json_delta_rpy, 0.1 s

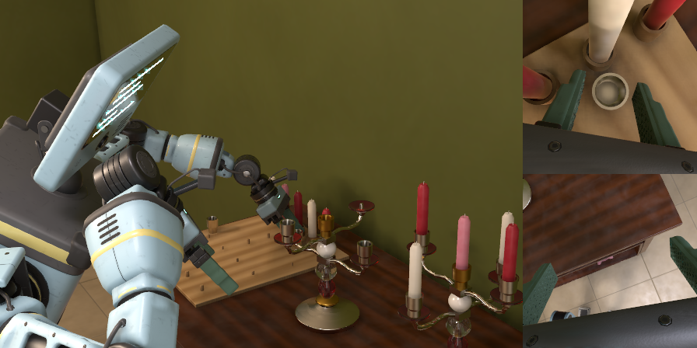R 401 -179 354, 54 20 -82, 34 -94 0, 110. L 546 568 42, 57 -13 -81, -24 -97 -1, 47. Base. Camera 493 -1256 928, -2 93 -37, 100 0 -4

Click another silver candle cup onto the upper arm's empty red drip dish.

{"left": {"grip": 0.17}}
